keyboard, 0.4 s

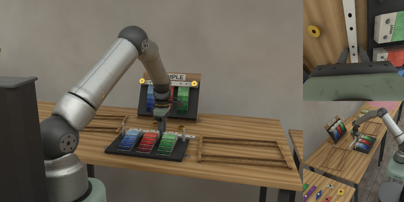R 42 519 1274, 0 100 0, -32 0 -95, 36. Base. Camera 533, 0 28 96, 100 1 0

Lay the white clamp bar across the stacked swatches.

> x19
